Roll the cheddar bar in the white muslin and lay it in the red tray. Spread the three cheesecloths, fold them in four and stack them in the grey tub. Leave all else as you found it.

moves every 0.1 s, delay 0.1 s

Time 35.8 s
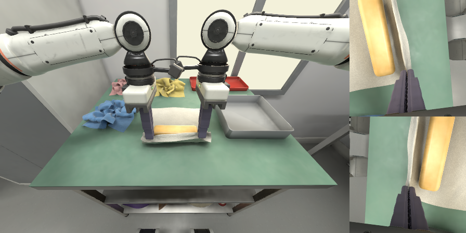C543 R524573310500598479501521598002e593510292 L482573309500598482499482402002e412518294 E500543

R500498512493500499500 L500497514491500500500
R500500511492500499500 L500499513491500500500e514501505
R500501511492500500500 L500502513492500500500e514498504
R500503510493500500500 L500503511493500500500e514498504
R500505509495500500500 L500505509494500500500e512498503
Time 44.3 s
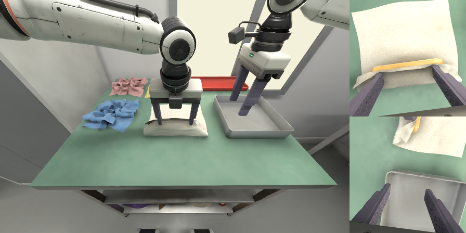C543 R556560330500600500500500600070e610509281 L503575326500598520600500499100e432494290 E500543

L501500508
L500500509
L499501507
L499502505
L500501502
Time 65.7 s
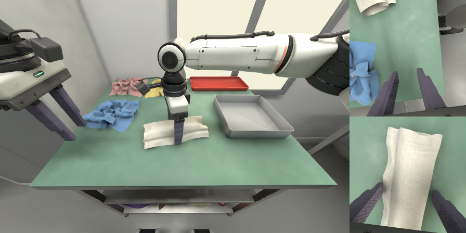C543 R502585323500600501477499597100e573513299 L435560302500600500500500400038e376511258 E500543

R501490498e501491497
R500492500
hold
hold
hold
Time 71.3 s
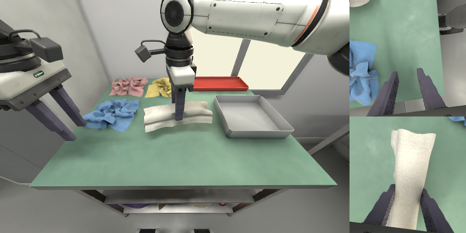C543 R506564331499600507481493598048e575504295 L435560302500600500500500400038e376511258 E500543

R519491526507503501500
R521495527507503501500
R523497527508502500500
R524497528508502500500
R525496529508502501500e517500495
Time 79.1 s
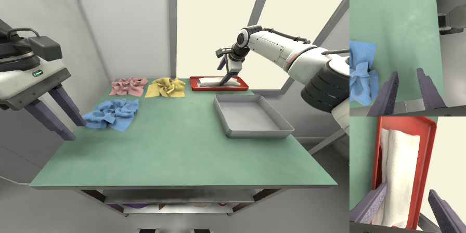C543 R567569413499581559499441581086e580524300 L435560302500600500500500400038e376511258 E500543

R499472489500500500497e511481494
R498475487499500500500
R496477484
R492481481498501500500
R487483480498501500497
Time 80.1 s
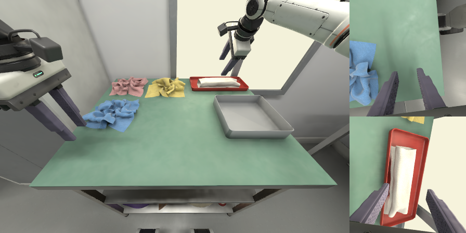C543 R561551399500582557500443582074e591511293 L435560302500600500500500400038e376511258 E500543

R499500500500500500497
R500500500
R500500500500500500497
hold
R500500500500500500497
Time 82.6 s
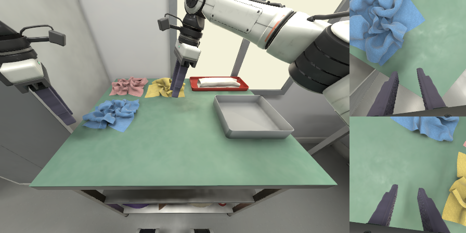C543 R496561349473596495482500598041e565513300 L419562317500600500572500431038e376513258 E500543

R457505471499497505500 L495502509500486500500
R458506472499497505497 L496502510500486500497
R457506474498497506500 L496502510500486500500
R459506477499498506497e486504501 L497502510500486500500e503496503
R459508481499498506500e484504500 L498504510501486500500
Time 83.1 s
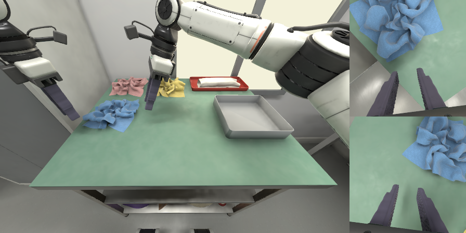C543 R473564334464593491478500597035e560516300 L417563322501600499588499452035e377512261 E500543

R461509485499497506500 L498505509501486501500
R463513491499497505500 L498508509500486500500
R465515496499498504500 L498509510500486500500
R469520499 L498509509500487500500
R475524502 L499508507500489500500
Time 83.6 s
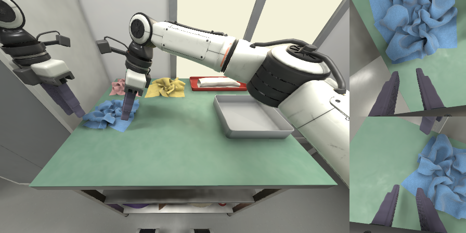C543 R453571329457590488474501596035e546522300 L416567327500600500597500477035e379512263 E500543

R482523503 L500507506500492500500
R488517503 L500505504500494500500
R494509502 L500502502
hold
hold
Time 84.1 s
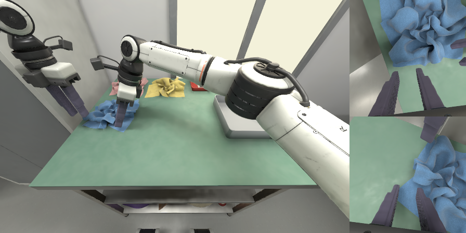C543 R447579330457590488474500596035e540526299 L416569329500600500599500486035e380513264 E500543

hold
hold
R500501501 L499506500
R500503500 L498512499500502500500
R500506500 L497519499500503500500
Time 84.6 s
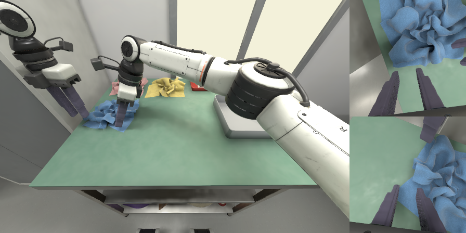C543 R447579330457590488474500597035e540526299 L416571329500600500599500486035e379513264 E500543

R500507500e501500501 L496523500500504500500e496506496
R500508500 L497525501500504500500
R500507500 L499524501500503500500
R500506500 L500520502
R500505500 L500514503
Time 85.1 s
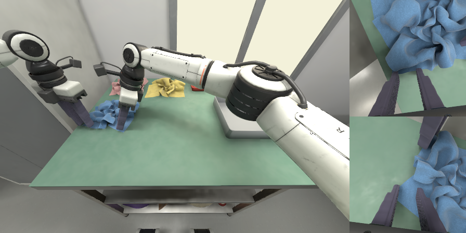C543 R447583330457590488474500597035e540527299 L415583329500600500598500480035e378517264 E500543

R500505500 L500509502
R500505500 L500507501
hold
R500501500500500500497 L500503500500500500497
hold
hold
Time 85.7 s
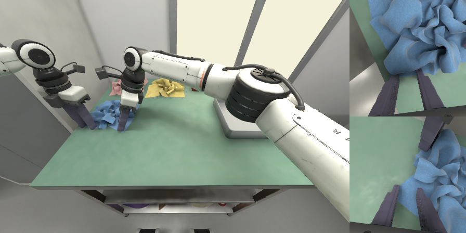C542 R447585330457590488474500597035e540529299 L415586330500600500598500480035e378519265 E500543

R500501500500500500496 L500503500500500500509
hold
R499501501500500500503
hold
hold
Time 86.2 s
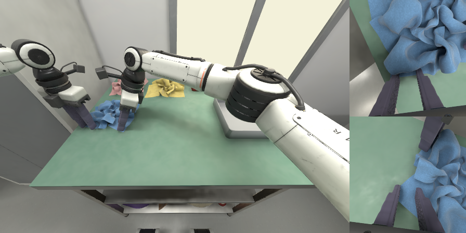C542 R447585330457590488474500596031e540529299 L415586330500600501598500479034e378519264 E500543

hold
R500501500500500500494 L499503499499500500494
hold
hold
hold
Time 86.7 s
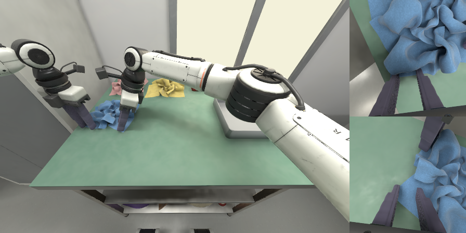C542 R447585330457589488474500597034e540529299 L415586330500600500598500479034e377519264 E500543

L499503500500500500497
L499503500500500500490
hold
L500503499499500500509
hold
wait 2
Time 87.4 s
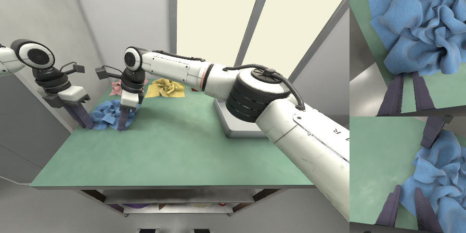C542 R447585330457589488474500596028e541529299 L414586330500600501598500479019e377519264 E500543

hold
hold
hold
R500501501500500500494 L500503500500500500494
hold
hold
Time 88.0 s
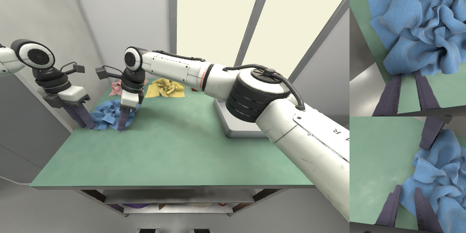C542 R447585330457589488474500596022e541529300 L415586330500600501598500479028e377519264 E500543

R499501500
L499503499
hold
hold
R500501500500500500494 L499503499499500500494
hold
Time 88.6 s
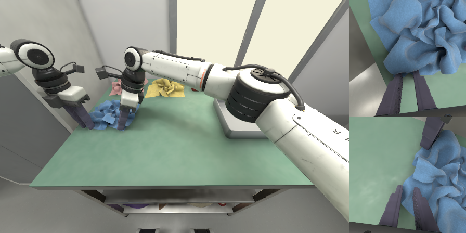C542 R447585330457589488474500597022e540529299 L414586330500600501598500479016e377519264 E500543

R499501501500500500494 L500503500
hold
R500502500
hold
hold
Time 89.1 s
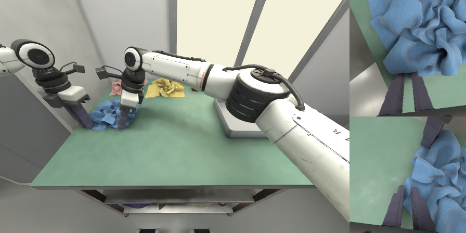C542 R447585330457589488474500597016e541529300 L415586330500600501598500479016e377519264 E500543

hold
R500501500500500499494 L500503499500500500494
hold
hold
hold
hold
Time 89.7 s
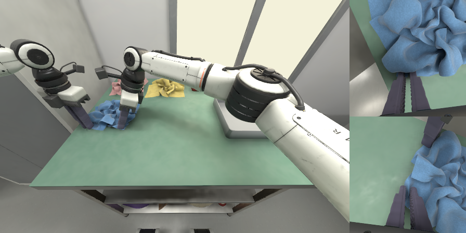C542 R447585330457590488474500597009e540529299 L415586330500600501598500479010e377519264 E500543

hold
R499501501500500500497 L499503500499500500497
L499503500499500500497
R500501500500500500497 L499503500499500500497
hold
hold
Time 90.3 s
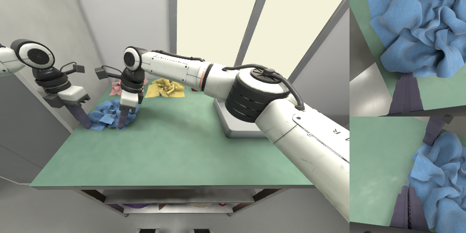C542 R447585330457590488474500597002e540529299 L415586330501600500598499479000e377519264 E500543

hold
hold
R499501501500500500504
hold
R500501500
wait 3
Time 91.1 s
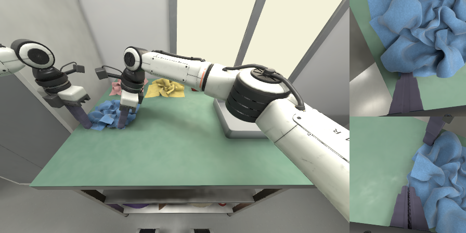C542 R447585330457590488474500597002e540529299 L415586330501600500598499479000e377519265 E500543

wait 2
R501495499500499499500 L500498499500500501507
R504488497501498498500 L500494499500500501510
R508485495501497497500 L500486499500500500500
R514487493502496495500 L500481499500500500519
R519492492502494494500 L500479499
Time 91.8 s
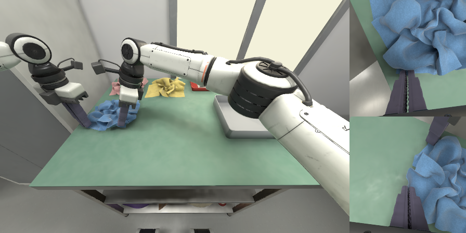C543 R450580329461591488471500596002e541526299 L415582330500600500598500479015e378518264 E500543

R523497491503493494500e514488502 L500479498500499500503e502490498
R527499490503493494500 L500482497500496500500
R530500490503493493500 L501485497500494500500
R532500490503493493500 L503487496500493500500
R535500490503493493500 L504488495500492500505
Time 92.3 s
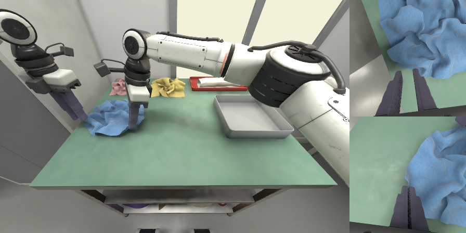C543 R464579324473596490459498591002e550520300 L415572328500600501599500486022e378514263 E500543

R538500490503493493500e526489500 L505489494499492500500
R541500490503492493500 L506489494499491500500
R544500490503492493500 L508490493500491500500
R547500490503493493500 L509491492500492500504
R550500489503493493500e535491494 L510493491500492500500
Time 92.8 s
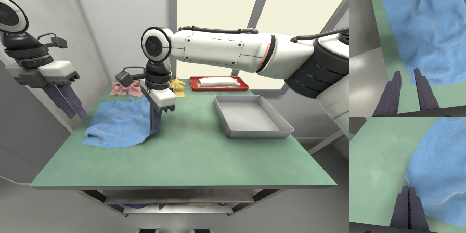C543 R489579318488599495445497584002e569515300 L419566324500600500600500503031e379511262 E500543

R552500489503493493500e536491492 L511494491500492500500
R550500491503494493500e535494491 L511496491500492500500
R545500492502495494500e531496490 L510498493500493499503
R535500494501496495500 L507499494500495499500
R524500495501497497500 L505499496500497500500
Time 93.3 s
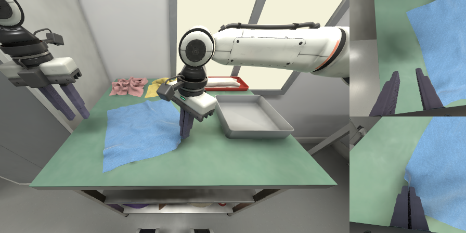C543 R513578313498600499437499578002e585512296 L424564320500600500599500516034e379510262 E500543

R512500498 L503500498
R504500500
R500500500499500499500
hold
hold
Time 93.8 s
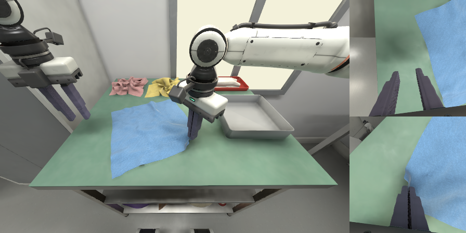C543 R517578312500600500435500576002e590512294 L425564320500600501598500518034e379510261 E500543

hold
hold
hold
R500501501
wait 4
R503502498501496500500
R505504497501492500500
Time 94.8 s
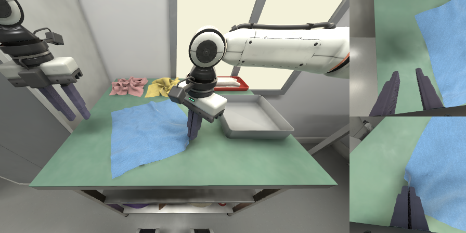C543 R517579313500600500436500576002e590512294 L425564320500600500598500518034e379510261 E500543

R508506497500489500500
R509509496499486500500
R509511496499486500500
R509511496500489500500
R507510497
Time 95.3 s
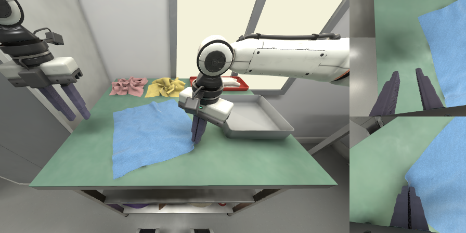C543 R521583311500600500421500561002e594516293 L425564320500600500598500518034e379510261 E500543

R504508498500498500510
R502505499e501498499
R501503499500500500522e501497499
R503502499
R506502498500500500534
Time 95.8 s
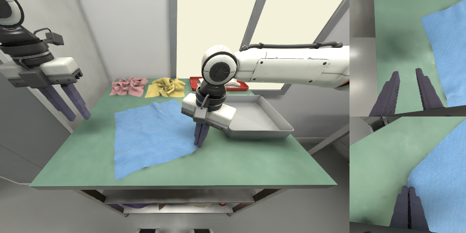C542 R523586310500600500418500557008e597517293 L425564320500600501598500518034e379510262 E500543

R507501497
R506501497
R506501497
R506500497
R504498498
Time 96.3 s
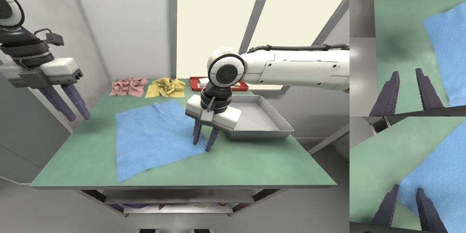C543 R527586308500600500418500557036e600517291 L425564320500600500598500518034e379510261 E500543

R502494500
R500484500
R500473501500502500504
R500466507500507499500
R499465513500512500500
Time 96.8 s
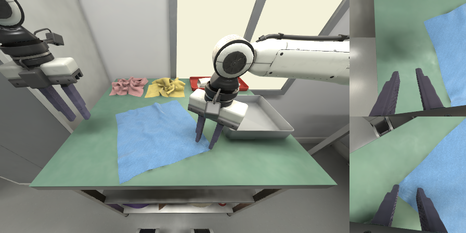C543 R528580308500600500418500558036e601515290 L425564320500600500598500518034e379510261 E500543

R499478509500509500500
R500492503
Re499496499
hold
hold
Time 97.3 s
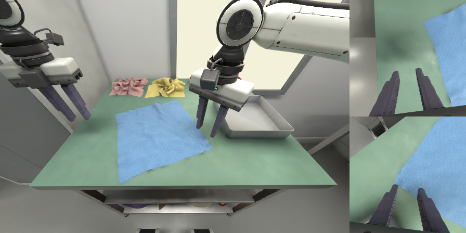C543 R527570312500600500426500567040e599510289 L425564320500600500598500518034e379510261 E500543

hold
R498500503500501500500 L501500500500502500500
R497500506500502500500 L503500500500505500500
R495501509500503500500 L505501500500508500500
R493501511500505500500 L507501500500511500500
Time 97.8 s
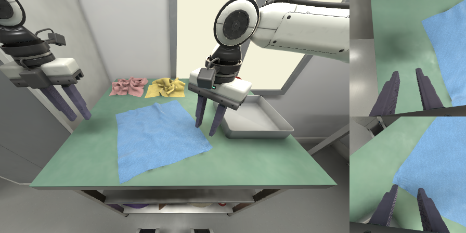C543 R526570313500600500427500568040e598510290 L426564320500600500599500513034e379510262 E500543

R492501513500506500500 L509501500500514500500
R492501514500506500500 L510501500500515500503
R492502515500507500500 L511502499500516500500
R491502514500507500500 L511502499500516500500e505495504
R491502514500507500500 L512503500500516500500e505496505
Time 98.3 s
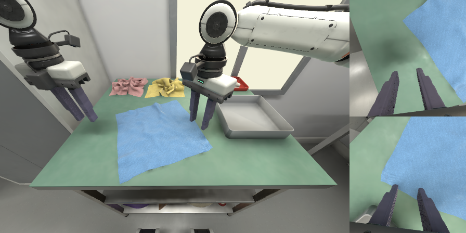C543 R522571321500600499436501577040e590510293 L432565319500600500598500482037e381509265 E500543

R492502513501507500500 L512503500500516500500
R493503513501507500500 L512504499500516500500
R493503512501507501500 L513505499500515500500
R493503512500506501500 L514505499500515500500
R494504511500506500500 L514506499500516500500
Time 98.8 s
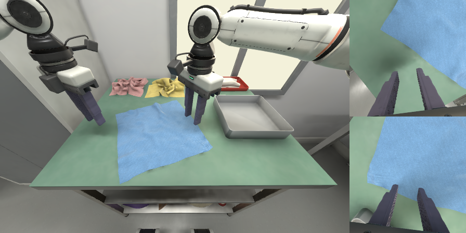C543 R518572328500600500446500584040e586511295 L438567319500600500590500457037e383509268 E500543

R494505511500507500500e490498502 L514506499500516499500
R494505510501507500500e491498502 L514507499500516499503
R494504510501507500500 L514507499500516500500
R495505509500507500500 L514508499500516500500
R495506509500505500500 L515509499500515500500
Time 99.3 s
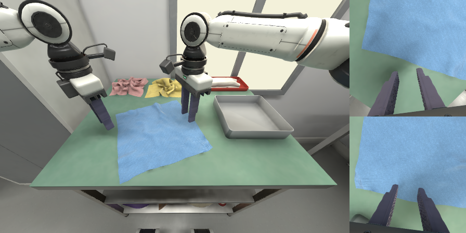C543 R514575334500600500459500591040e579511297 L446571319500600500571500429037e387510273 E500543

R495507509500504500500 L515509499500515500500e508499508
R496511508 L515512498500516500500e508499508
R496515507 L515515498500516500500
R496517506 L515520498500514500500
R498516505 L513523498500512499500
